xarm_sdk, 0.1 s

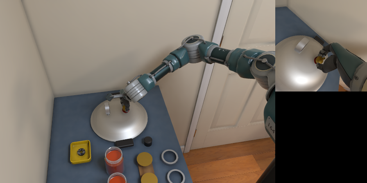R 501 -425 84, 2 1 -100, 11 -99 -1, 22, tips 15 28 124, 24 64 125, 7 65 124, -10 43 56, -22 42 51. Base. Camera 584 341 944, -13 -70 -70, -98 18 0
arm.set_servo_cartesian([500.8, -425.5, 84.1, -179.3, -1.3, 6.0])
arm.set_gripper_position(193)
arm.move_thumb(14.9, 27.8, 123.7)
arm.move_index(23.9, 64.3, 125.2)
arm.move_middle(6.6, 64.9, 124.2)
arm.move_ring(-10.0, 43.0, 55.9)
arm.move_little(-21.8, 42.0, 51.0)
base.move(0.0, 0.0, 0.0)

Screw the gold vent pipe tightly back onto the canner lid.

arm.set_servo_cartesian([500.9, -426.2, 84.2, -179.3, -0.2, -23.5])
arm.set_gripper_position(61)
arm.move_thumb(18.2, 46.7, 117.7)
arm.move_index(22.5, 56.7, 123.0)
arm.move_middle(6.3, 58.3, 121.7)
arm.move_ring(-10.2, 43.3, 55.8)
arm.move_little(-21.2, 41.2, 51.6)
base.move(0.0, -0.1, 0.0)
